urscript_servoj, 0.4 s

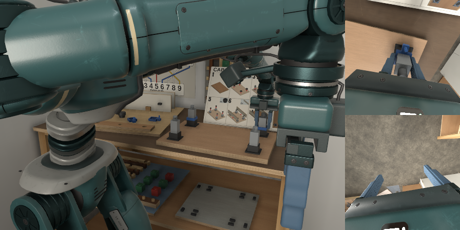R joints 100 48 -90 90 -83 98 -138, 502 -264 273, 0 0 -100, 0 100 0, 110. L joints 92 24 123 58 69 63 9, 405 630 62, 0 0 -100, 100 -7 0, 39. Torso joints 424. Base. Camera 483 -616 462, -35 89 -29, 93 36 0
servoj([1.7523, 0.8442, -1.5728, 1.5649, -1.4499, 1.7048, -2.4126]) # right
rq_move(0) # right
servoj([1.6122, 0.4216, 2.1405, 1.0204, 1.1983, 1.1047, 0.1597]) # left
rq_move(165) # left
set_torso([0.424])
set_base([0.000, 0.000, 0.0000])

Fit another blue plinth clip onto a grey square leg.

servoj([1.7525, 0.8426, -1.5729, 1.5636, -1.4499, 1.7055, -2.4123]) # right
servoj([1.6073, 0.4221, 2.1433, 1.0179, 1.2009, 1.1001, 0.1599]) # left
rq_move(135) # left
